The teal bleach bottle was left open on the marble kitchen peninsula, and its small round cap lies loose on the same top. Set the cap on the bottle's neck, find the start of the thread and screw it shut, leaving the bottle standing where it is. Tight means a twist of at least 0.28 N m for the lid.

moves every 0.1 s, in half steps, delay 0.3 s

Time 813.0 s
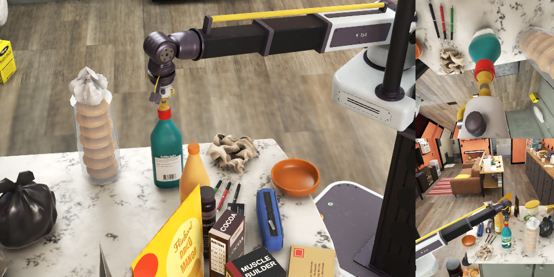C539 R470772612500600500401500490040e490729625

R498506498
R498502498
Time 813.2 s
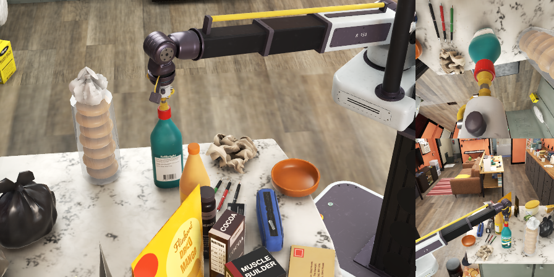C539 R469772613500600500401500490040e490729625

R498498498
R500486500
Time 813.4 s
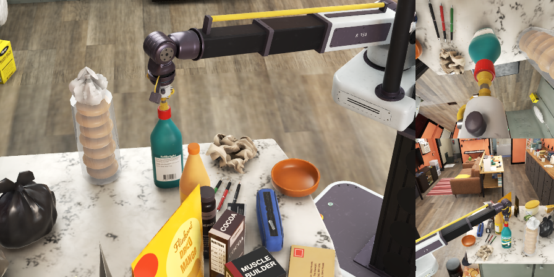C539 R469772613500600500401500490040e490729625

R500474500
R502460500498500504500
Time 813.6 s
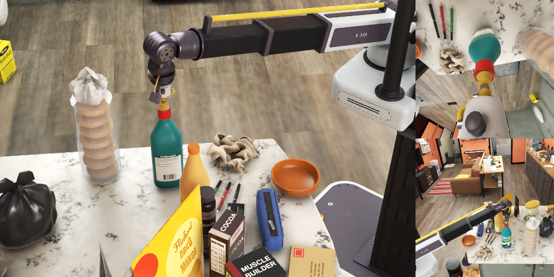C539 R469772612500600500401500489040e490729625

R506448503495500510500
R511444509490500519500
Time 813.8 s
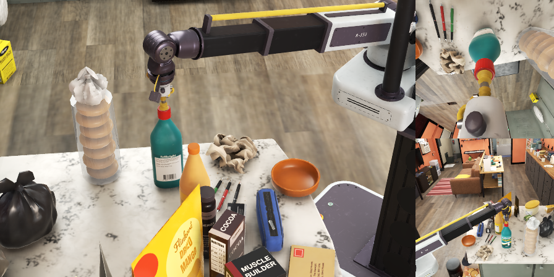C539 R469770612500600500401500489040e490727625

R517446512484500527500
R525454516479500532500
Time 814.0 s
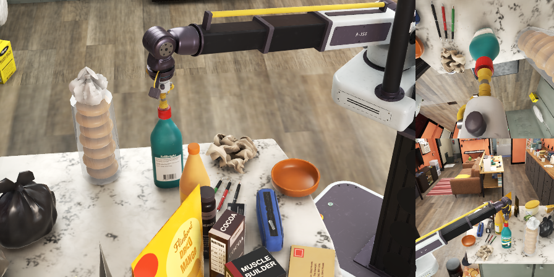C539 R469766612499600499401499489040e492722626

R530462519479500534500
R532466521479500534500
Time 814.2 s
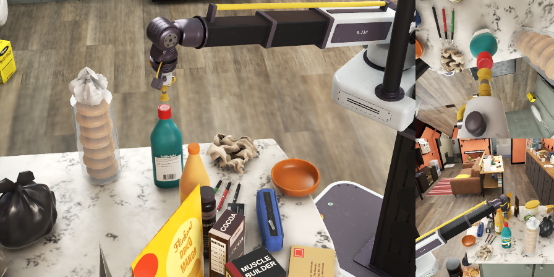C539 R471760613491600495401491490040e497718629

R536466521479500534500
R540466524481500528500
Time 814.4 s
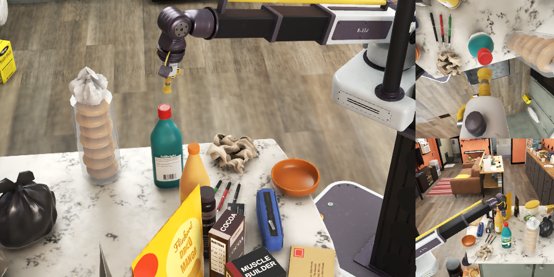C539 R473755615480597488403479491040e506716634

R544466526486500523500
R534472521493500515500
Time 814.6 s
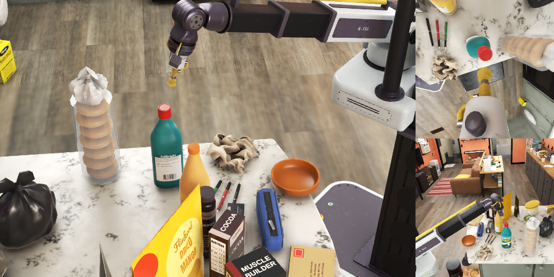C539 R477752617468593481406467493040e514715640

R517486512
hold
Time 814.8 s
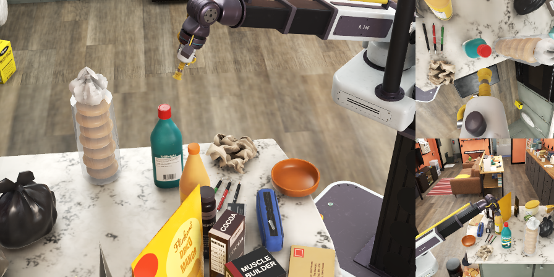C539 R481748619460588475410457495040e522714645

R498500500
hold
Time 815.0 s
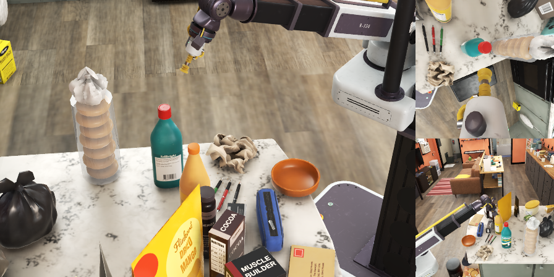C539 R484746621455585473412453496040e526714646

hold
hold
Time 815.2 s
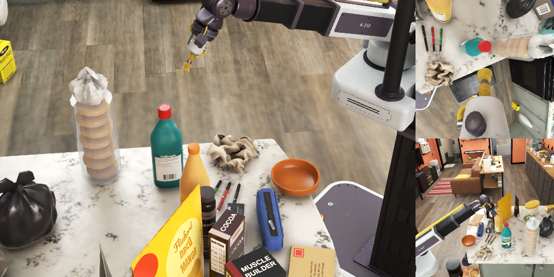C539 R484746621455585474412453496040e526714646

hold
hold
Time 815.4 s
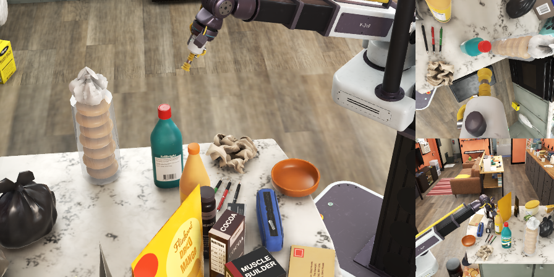C539 R484745622455586474412453496040e526713646

hold
hold
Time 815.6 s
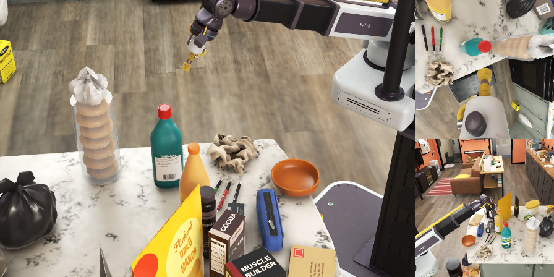C539 R484745621455586474412453496040e526713646

hold
hold
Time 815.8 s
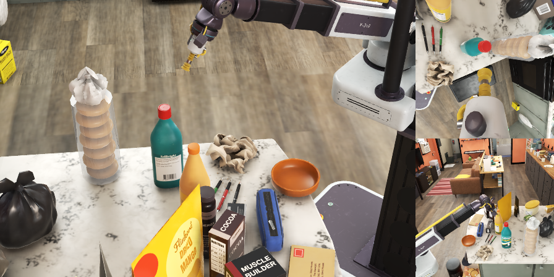C539 R484746621455586474412453496040e526713646

hold
hold
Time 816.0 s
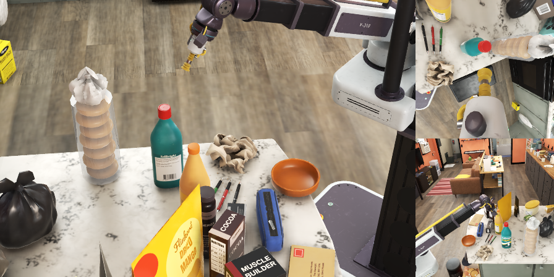C539 R484746621455586474412453496040e526713646

done
